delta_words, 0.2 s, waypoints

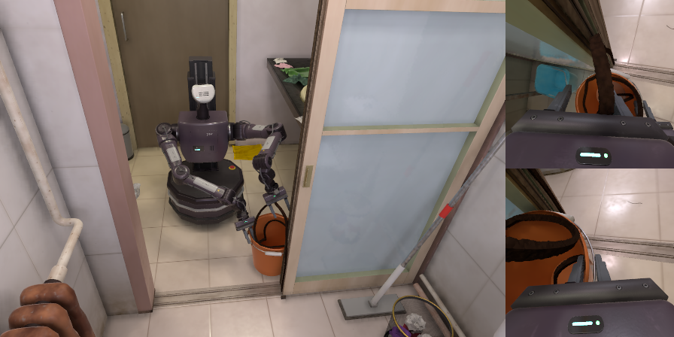R 48 1315 1234, 37 70 -61, -91 14 -39, 20. L 192 1086 1215, 41 88 -24, -90 36 -24, 68. Camera 1556, 2 56 83, 100 -4 0

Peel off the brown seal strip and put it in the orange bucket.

R up 1 tipaway 0 close 5 L left 13 up 28 away 10 tipnear 3 tipright 1 open 6
